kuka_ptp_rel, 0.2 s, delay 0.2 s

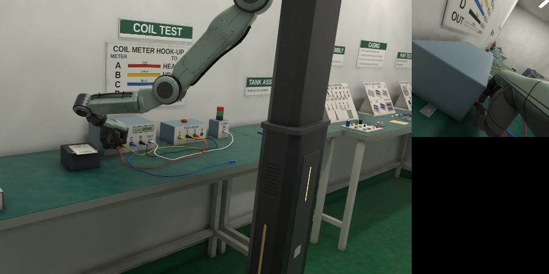R joints -23 33 47 -43 -101 124, 639 60 40, 10 -19 -98, -17 -97 17, 1, tips 22 41 128, 24 68 131, 8 54 76, -13 51 68. Torso joints 781. Base. Camera -566 1074 510, 57 -78 -25, -79 -60 8

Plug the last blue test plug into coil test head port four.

PTP_REL {A1 0.73, A2 -5.35, A3 9.92, A4 -0.76, A5 -2.53, A6 -3.72}
GRIP(15.0)
SET_thumb({thumb_x -0.1, thumb_y -6.8, thumb_z 1.5})
SET_index({index_x -1.1, index_y 8.2, index_z 0.4})
SET_middle({middle_x 0.0, middle_y -2.0, middle_z 9.1})
SET_ring({ring_x -0.1, ring_y -2.1, ring_z 7.5})
